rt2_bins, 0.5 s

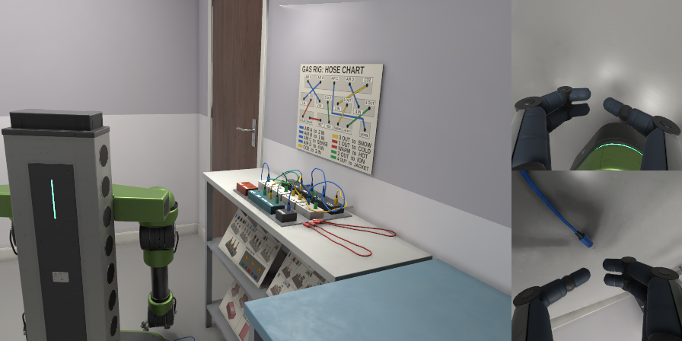R 529 -39 55, 7 63 -77, -84 45 29, 16, tips 0 -17 130, 12 16 130, -12 16 131. L 358 340 343, 11 33 -94, 48 -84 -24, 16, tips 0 17 130, 12 -16 131, -12 -16 130. Base. Camera -1224 -557 1334, 97 0 -24, 1 -100 3

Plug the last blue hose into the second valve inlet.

0 128 128 126 128 128 129 223 128 128 128 128 128 128 128 128 128 128 128 128 128 128 128 222 128 128 128 128 128 128 128 128 128 128 128 128
